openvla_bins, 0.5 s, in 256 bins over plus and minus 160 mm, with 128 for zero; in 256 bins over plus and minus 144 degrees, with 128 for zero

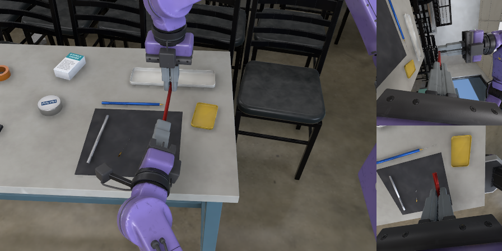R -39 -96 821, -1 68 73, 100 8 -6, 6. L -53 5 738, 9 -72 68, 34 -62 -71, 2. Camera 693, 1 -68 -73

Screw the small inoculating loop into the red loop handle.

128 128 128 128 128 128 0 128 128 127 129 124 131 48
